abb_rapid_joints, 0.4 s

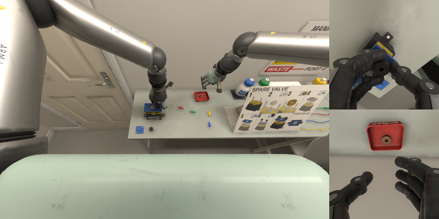R joints 107 48 -118 107 -62 -12 51, 596 -277 169, 36 -3 -93, -9 99 -6, 35, tips 0 -27 145, 23 25 146, 0 26 147, -23 25 146. L joints 115 7 -128 108 -51 14 -134, 461 28 138, -1 0 -100, -78 -63 0, 21, tips 0 16 144, 23 -5 143, 0 -23 147, -23 -6 143. Torso joints 870. Base. Head 0 60. Camera 121 -3 679, 50 0 -87, 0 -100 0
T_ROB_R: MoveAbsJ [107.2,48.5,-117.9,107.3,-62.3,-12.3,50.6], vmax, fine, tool0;
T_ROB_R: g_MoveTo 35.4;
T_ROB_R: Set_thumb [0.0,-27.1,145.1];
T_ROB_R: Set_index [23.0,25.2,146.1];
T_ROB_R: Set_middle [0.0,26.0,147.0];
T_ROB_R: Set_ring [-23.0,24.6,146.2];
T_ROB_L: MoveAbsJ [114.7,7.3,-127.7,107.8,-50.8,14.0,-134.2], vmax, fine, tool0;
T_ROB_L: g_MoveTo 20.7;
T_ROB_L: Set_thumb [0.0,15.9,143.5];
T_ROB_L: Set_index [23.0,-5.3,142.9];
T_ROB_L: Set_middle [0.0,-22.5,146.9];
T_ROB_L: Set_ring [-23.0,-6.1,142.8];
Set_torso [869.8];
Set_base [0.0,0.0,0.0];
Set_head [0.0,60.1];

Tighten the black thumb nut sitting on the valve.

T_ROB_R: MoveAbsJ [107.2,48.5,-117.9,107.2,-62.3,-12.3,50.5], vmax, fine, tool0;
T_ROB_R: Set_thumb [0.0,-27.2,145.1];
T_ROB_R: Set_index [23.0,25.3,146.0];
T_ROB_R: Set_middle [0.0,26.3,147.4];
T_ROB_R: Set_ring [-23.0,24.9,146.3];
T_ROB_L: MoveAbsJ [116.1,6.4,-129.5,107.9,-48.8,14.8,-148.5], vmax, fine, tool0;
T_ROB_L: g_MoveTo 6.6;
T_ROB_L: Set_thumb [0.0,15.0,143.0];
T_ROB_L: Set_index [23.0,-13.1,145.4];
T_ROB_L: Set_middle [0.0,-13.4,144.8];
T_ROB_L: Set_ring [-23.0,-13.9,145.4];
Set_base [0.0,0.1,0.0];
Set_head [-0.1,59.9];
